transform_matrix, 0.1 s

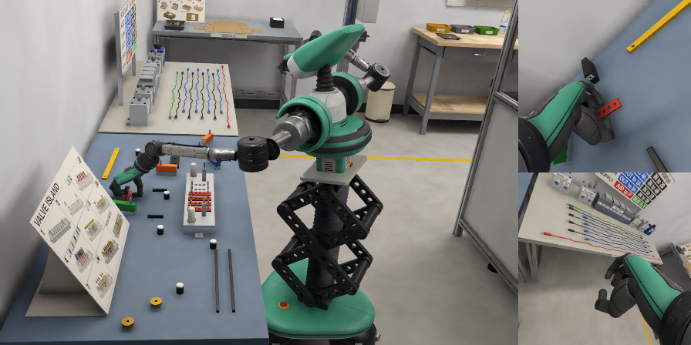R 375 -422 224, 0 2 -100, 100 0 0, 12, tips 17 27 106, 17 66 108, 6 43 74, -10 40 66, -21 40 59. L 525 599 -4, 0 0 -100, -89 -46 0, 18, tips 17 -24 106, 17 -70 108, 7 -44 74, -10 -40 66, -22 -39 60. Base. Camera -523 1863 897, 36 -82 -44, -90 -43 7
right matrix: 0.005 1.000 0.002 0.375 1.000 -0.005 0.015 -0.422 0.015 0.002 -1.000 0.224; gripper: 0.012; thumb: 0.017 0.027 0.106; index: 0.017 0.066 0.108; middle: 0.006 0.043 0.074; ring: -0.010 0.040 0.066; little: -0.021 0.040 0.059
left matrix: 0.463 -0.887 0.003 0.525 -0.887 -0.463 0.002 0.599 0.000 -0.003 -1.000 -0.004; gripper: 0.018; thumb: 0.017 -0.024 0.106; index: 0.017 -0.070 0.108; middle: 0.007 -0.044 0.074; ring: -0.010 -0.040 0.066; little: -0.022 -0.039 0.060
base: 0.000 0.000 0.000

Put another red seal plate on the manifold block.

right gripper: 0.013; thumb: 0.017 0.028 0.106; index: 0.017 0.066 0.107; ring: -0.010 0.039 0.066; little: -0.021 0.040 0.060
left matrix: 0.463 -0.887 0.002 0.525 -0.887 -0.463 0.001 0.599 0.000 -0.002 -1.000 -0.005; gripper: 0.013; thumb: 0.018 -0.029 0.106; index: 0.018 -0.065 0.108; little: -0.021 -0.039 0.060
